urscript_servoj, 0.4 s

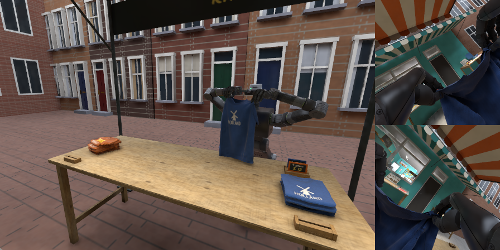R joints 148 33 -89 118 53 -84 86, 487 -55 461, 76 6 -65, 65 4 76, 0, tips 17 42 122, 21 59 126, 5 57 125, -12 52 122, -28 54 109. L joints 138 53 -83 123 53 -67 70, 502 135 442, 74 -18 -65, -63 14 -76, 0, tips 15 -40 125, 25 -52 126, 4 -51 125, -12 -47 121, -28 -49 109. Torso joints 184. Base. Camera 1680 535 545, -75 -63 -22, -64 77 0
servoj([2.5811, 0.5786, -1.5510, 2.0588, 0.9255, -1.4616, 1.4956]) # right
rq_move(254) # right
set_thumb([0.017, 0.042, 0.122]) # right
set_index([0.021, 0.059, 0.126]) # right
set_middle([0.005, 0.057, 0.125]) # right
set_ring([-0.012, 0.052, 0.122]) # right
set_little([-0.028, 0.054, 0.109]) # right
servoj([2.4008, 0.9337, -1.4445, 2.1502, 0.9258, -1.1636, 1.2294]) # left
rq_move(255) # left
set_thumb([0.015, -0.040, 0.125]) # left
set_index([0.025, -0.052, 0.126]) # left
set_middle([0.004, -0.051, 0.125]) # left
set_ring([-0.012, -0.047, 0.121]) # left
set_little([-0.028, -0.049, 0.109]) # left
set_torso([0.184])
set_base([0.000, 0.000, 0.0000])

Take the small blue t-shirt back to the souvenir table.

servoj([2.4918, 0.5803, -1.6156, 1.9984, 0.8754, -1.3774, 1.4873]) # right
rq_move(255) # right
set_thumb([0.017, 0.056, 0.116]) # right
set_index([0.020, 0.048, 0.121]) # right
set_middle([0.004, 0.052, 0.123]) # right
set_little([-0.028, 0.055, 0.109]) # right
servoj([2.3165, 0.8939, -1.4942, 2.0679, 0.8814, -1.0958, 1.2153]) # left
set_thumb([0.018, -0.064, 0.115]) # left
set_index([0.019, -0.037, 0.120]) # left
set_middle([0.005, -0.045, 0.123]) # left
set_base([0.000, 0.000, -0.0003])
